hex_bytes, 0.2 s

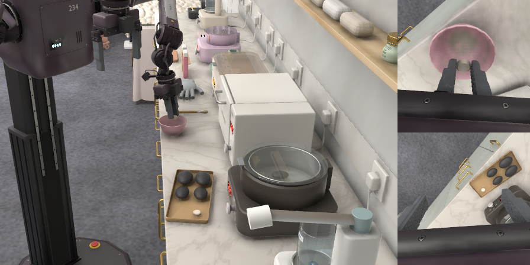R -193 424 1224, 0 100 0, 64 0 77, 110. L -81 789 1690, 18 98 -12, 57 -1 82, 21. Camera 865, 1 45 89, 100 -1 0

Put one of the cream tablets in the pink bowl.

8008008008008008000008377F9909800800800E20
